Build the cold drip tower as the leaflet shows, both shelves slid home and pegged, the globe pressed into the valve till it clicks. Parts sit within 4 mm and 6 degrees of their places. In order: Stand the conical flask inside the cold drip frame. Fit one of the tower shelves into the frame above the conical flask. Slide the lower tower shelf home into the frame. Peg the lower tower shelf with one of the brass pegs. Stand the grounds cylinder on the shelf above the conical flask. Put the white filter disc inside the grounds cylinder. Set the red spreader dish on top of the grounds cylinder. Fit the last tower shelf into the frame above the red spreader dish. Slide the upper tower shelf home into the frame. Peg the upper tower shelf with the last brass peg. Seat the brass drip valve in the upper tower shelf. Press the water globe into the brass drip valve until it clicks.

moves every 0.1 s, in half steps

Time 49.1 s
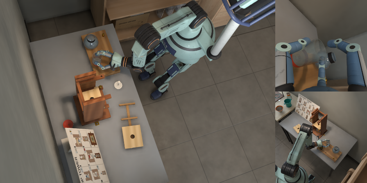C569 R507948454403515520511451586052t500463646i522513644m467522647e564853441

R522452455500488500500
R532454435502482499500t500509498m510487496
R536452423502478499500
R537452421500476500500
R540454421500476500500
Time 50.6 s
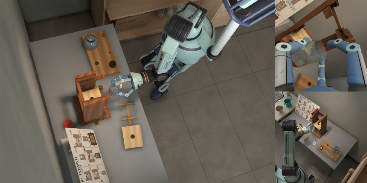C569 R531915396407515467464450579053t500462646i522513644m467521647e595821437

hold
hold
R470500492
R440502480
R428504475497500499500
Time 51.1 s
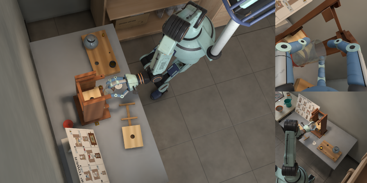C569 R523915393407515467464451579053t500462646i522513644m467521647e592823438

R427504473
R429500474
R433500476m510486496
R439500478
R448502482
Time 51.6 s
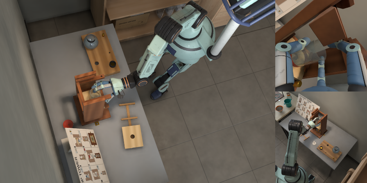C569 R504916386407514467464451580053t500462647i522513644m466521647e584828439

R471500489
hold
R501500502
hold
R500500500
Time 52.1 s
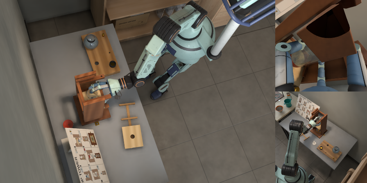C569 R502916385407515467464452580053t500462647i522513644m466520647e583829439

hold
hold
R500500500502500499500
R500502500
R502504499
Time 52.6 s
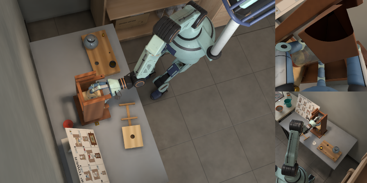C569 R502917385407515467464451579053t500462647i522513644m466520647e583829439

R502506499502502499500
R500506500
R500508500
R500510500
R500510500
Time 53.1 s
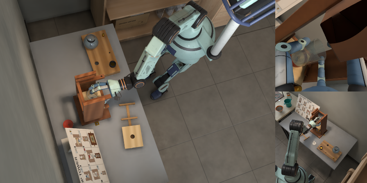C569 R502919385407516468464451579053t500462647i522513644m466520647e582831438

R500510500
R500508500
R500510500
R500510500
R500510500
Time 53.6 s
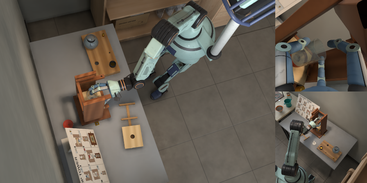C569 R502922385407516468464451579053t500462647i522513644m466520647e582833437

R500508500t500505499m505493498
Rt500499500m501500500
Rt500498500i502501500m498501500
Rt500496500i504502500m497502500
Rt500490500i515509502m491504500
Rt500490500i516509502m491504500
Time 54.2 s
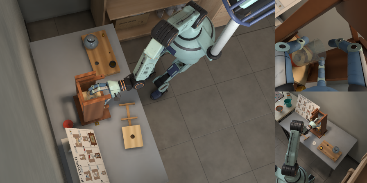C569 R502923385407516468464451579063t500457647i527515644m462523647e581834436

Rt500495500i514508502m496501500
hold
hold
Ri502501500
hold
hold
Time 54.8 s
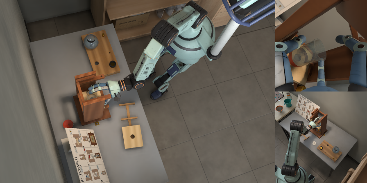C569 R502923385407516468464451579081t500451647i541524646m458525647e581834436

R532498511
R564498523
R583496528
R584498530
R581504532
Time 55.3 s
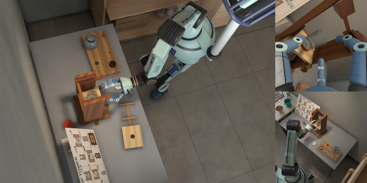C569 R520922392407516468464451579081t500452647i541524646m458525647e588829435

R575514530500504500500t500506500i495497501m505497500
R571534535499512503500t500512500i490494501m510494500
R564554539499518503500t500512500i490494500m510494500
R558566540501520502500t500512500i489494500m511494500
R556570544501520502500t500512500i489494500m511493500
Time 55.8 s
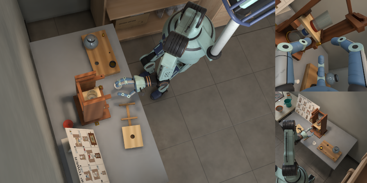C569 R538934402403514480475450583052t500467647i529517647m470518647e595836425

R552570546500520504500t500504499i494497499m506496499
R555572547500520504500t500517494i479488491m521487491
R555572547500520504500t500506498i493496497m508496497
R555570547500520504500t500516494i481489491m519489491
R554568549499520503500t500498502i501501502m499501502
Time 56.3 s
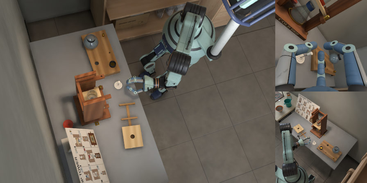C569 R553953416401510498493449586011t500484642i510506640m489506640e604859410

R553566548499518503500t500493504i509505505m491505505
R548560544500516504500
R536546534499512503500
R518526519
R507508508500502500500
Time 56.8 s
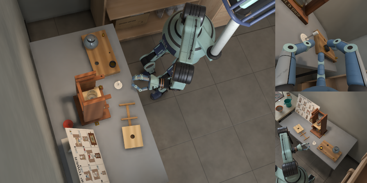C569 R563965426401507508503450586035t500474647i522512647m478513647e613875405

R500500500500502500500
hold
R495500499
R474502495
R452506489
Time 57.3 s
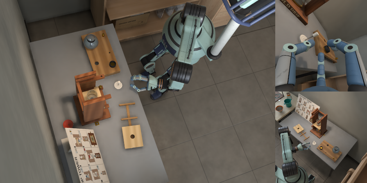C569 R559965425401507509504450586035t500474647i522513647m478513647e611875405

R439508487
R439508487
R449506492
R459504496
R463504501
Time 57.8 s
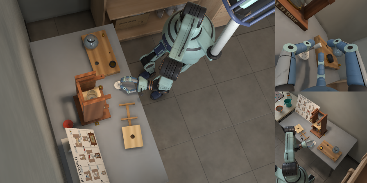C569 R545967422401507509504450586035t500474647i522513647m478513647e598876410

R467504503
R480502502
hold
hold
Rt500506500i496498500m505497500
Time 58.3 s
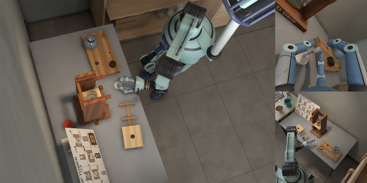C569 R541968423401507509504450586035t500474647i522513647m478513647e594877412

hold
Rt500506500i495497500
Rt500506500i495497500m505497500
Rt500506500i495497500m505497500
Rt500506500i495497500m505497500
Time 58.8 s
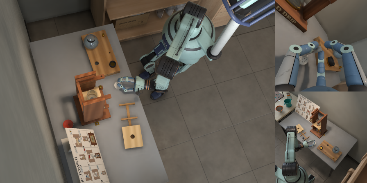C569 R542968423401507509504450586017t500485647i515509647m485508647e594877412

Rt500506500i495497500m505497500
Rt500501500i495497500m501500500
Rt500500499i495497500
Ri495497500
Ri495497500
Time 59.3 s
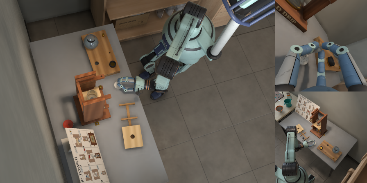C569 R542968423401508509504450586011t500485647i508505647m486509648e594877412

Rt500502499i498499499m503498498
Rt500505498i496497497m507495497
Rt500508497i493496495m510493495
Rm509494495
Rt500506497i496498497m507495496
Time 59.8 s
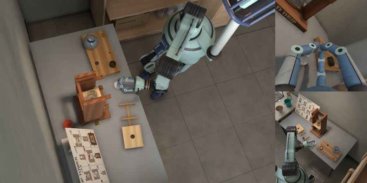C569 R542968423401508509504450586006t500487647i505503645m488508647e594877412

Rt500505498i497498498m506495497
Rm505495497
hold
R500496500
R499474498
R496450493500498500500
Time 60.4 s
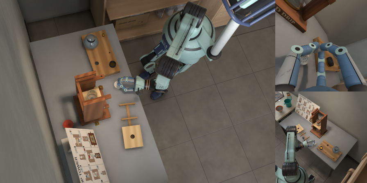C569 R541965423401508508504450586007t500487647i505503645m488508647e594874412

R493432481500492500500
R489422469500486500500
R485416462500484500500t500506497m506494496
R483412459500484500500i496497497m507494496
R485410458501482502500t500507497i495497497m508493496
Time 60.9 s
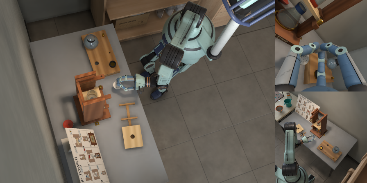C569 R538944414400508496493450586007t500487647i505503645m488508647e594852417

R486410460499480503500
R487408461499480503500
R488408463499480503500
R488410463499480503500
R489412465499482503500
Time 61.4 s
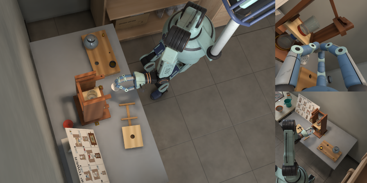C569 R534919402403507478477450583006t500487647i505503645m488508647e596828430

R486422469499484503500
R481438472499486503500
R461460472499490503500
R443482473
R438496476500498500500i496498498m507494496
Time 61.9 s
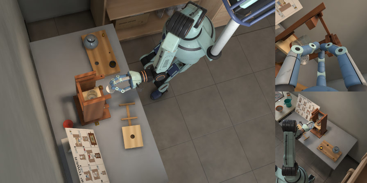C569 R526904394405505468470450581006t500487647i505503645m488508647e595819440

R444500479t500507496m508493495
R468500489i495497497
hold
Rt500506497i497498498m506494496
Rt500505498i498499499m505494497
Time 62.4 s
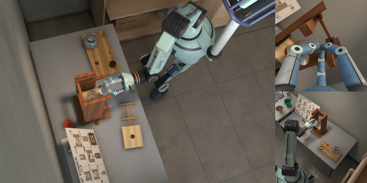C569 R518904391406505467469450581006t500487646i505503645m488508647e592820441

R497500499
R480500493
R461500485
R452500482
R452500482500498500500
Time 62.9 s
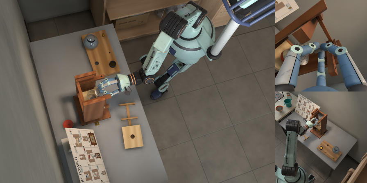C569 R511904388406505467470450581007t500487646i505503645m488508647e589822441

R456500484t500506497i497498498m506494496
R461500485i498499499m505495497
R477500492
R492500498t500505498
Rm506494497
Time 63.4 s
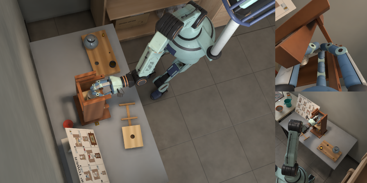C569 R503905385406505467469450581007t500487646i505503646m487508647e585825441

hold
hold
R500500500498500501500
hold
R500502500
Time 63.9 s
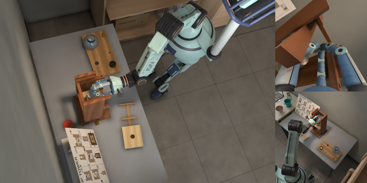C569 R503905385406504467469450581007t500487647i505503646m487508647e585825441

R500506500
R500508500
R500510500
R500510500
R500510500502500499500
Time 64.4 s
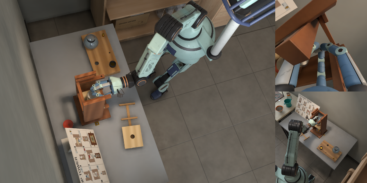C569 R503907385406504467469450581007t500487647i505503646m487508647e584827440

R500508500
R500510500
R498510501
R497510499499500498500
R499510498
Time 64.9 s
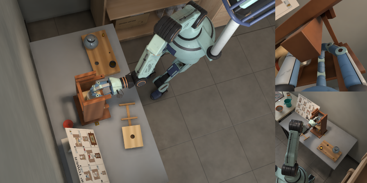C569 R503910385406505467468450581007t500487647i505503646m487508647e584828439

R500510500502500499500
R500510500502500499500
R500510500
R500512500
R500512500
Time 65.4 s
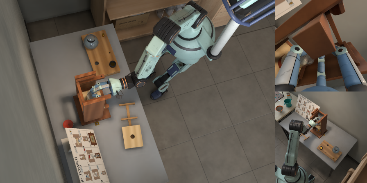C569 R503913385406506467468450581007t500487647i505503646m487508647e583831438

R500510500
R500510500501500497500
R500510500
R500510500t500504498i499499499m504496497
Rt500501499i500499500m502499499
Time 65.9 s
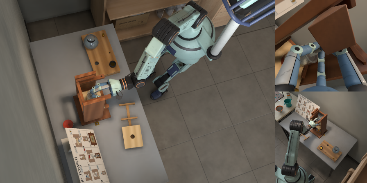C569 R503916385406508467468450580007t500487647i505503646m487508647e582832437

Rt500499500i501501500m499501500
Rt500497500i503502500m497501500
Rt500495500i505503500m495502500
Rt500493500i510506501m494503500
Rt500496500i509505501m498501500
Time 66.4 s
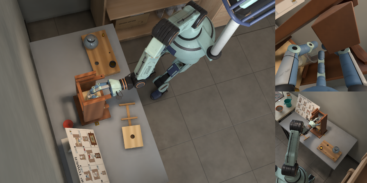C569 R503916385406508467468450580018t500481647i510506646m483510647e582832437

Rt500499500i507504501
hold
hold
R512496505
R530492512
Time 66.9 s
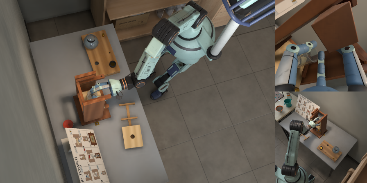C569 R504916386406508467468450580024t500480647i517510647m483510647e583831437

R556492521
R575494526
R581496527
R581492527500500500500t500494500i505503500m495502500
R567476519500494500500t500482500i515509500m485508500
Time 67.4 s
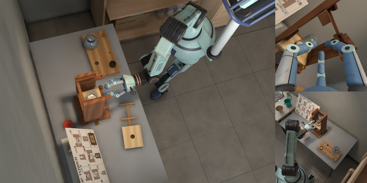C569 R523913392406508466467450580026t500479647i518510647m482511647e591825437

R552456507501486497500t500475500i522513500m478513500
R542438496502478496500
R534424492503474498500
R531414489503470498500
R531406486503466498500
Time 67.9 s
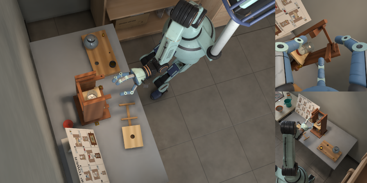C569 R535896391416511448450450570076t500454647i539523647m461523647e600807452

R533404485503466498500
R534406487504466500500
R539408487504468500500
R540408489505470501500
R534422492505474501500
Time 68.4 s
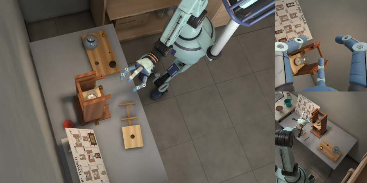C569 R546870386435514425431447550077t500454647i540523647m460524647e615793479

R526438494503480501500
R515464494503488501500
hold
hold
R500500500
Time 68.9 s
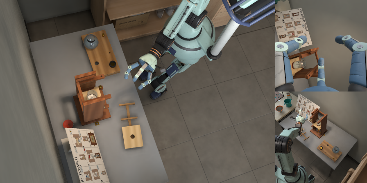C569 R549862385443516420427446542077t500454647i540523647m460524647e621791487

B501500499
B508501495
B521502487
B535503478
B547503471
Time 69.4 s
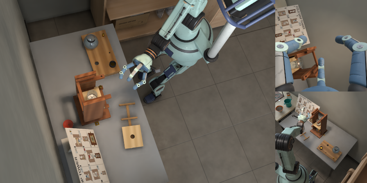C569 R540861384440515422429446544077t500454647i540523647m460524647e614791482

B555504466
B557504465
B557504465
B551504468
B543503473
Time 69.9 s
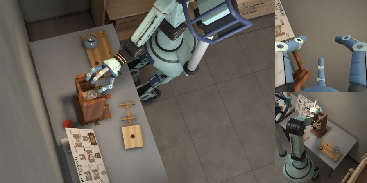C569 R499862379430516430435446553077t500454647i540523647m460524647e587791467

B530502481
B515501490
hold
hold
hold
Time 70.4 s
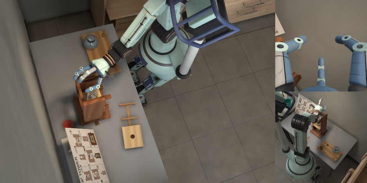C569 R489862380427515433437446556077t500454647i540523647m460524647e579791464

hold
hold
hold
hold
R482520489510502494500
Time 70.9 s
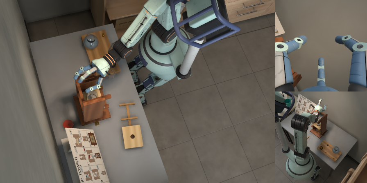C569 R489862380427515433437446556077t500454647i540523647m460524647e579791464

R463540480522504490500
R450554474527506487500
R447558473530506485500
R445558474531504482500
R447554477530500480500
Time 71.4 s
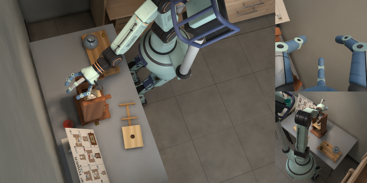C569 R476876373429541443431442544077t500454647i540523647m460524647e569794455

R451552480529496478500
R456548480525494479500
R467536482518494483500
R478526490512494488500
R483522494508494491500
